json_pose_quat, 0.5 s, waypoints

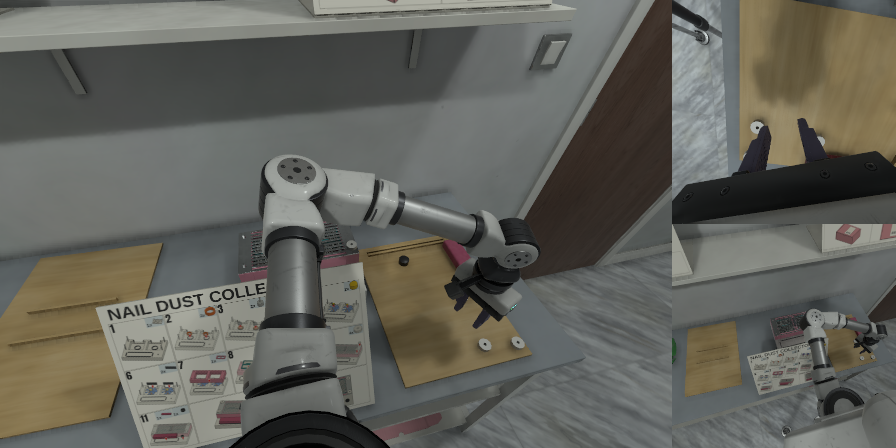R 510 -365 88, 0 1 -100, 93 37 0, 38. Base. Camera 250 -17 672, 70 -15 -70, -21 -98 0
{"arm": {"position": [0.510, -0.365, 0.088], "rotation": [0.004, -0.560, -0.829, -0.002], "gripper": 0.038}, "base": [0.000, 0.000, 0.000]}

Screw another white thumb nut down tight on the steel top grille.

{"arm": {"position": [0.461, -0.399, 0.075], "rotation": [0.003, -0.377, -0.926, 0.000]}}
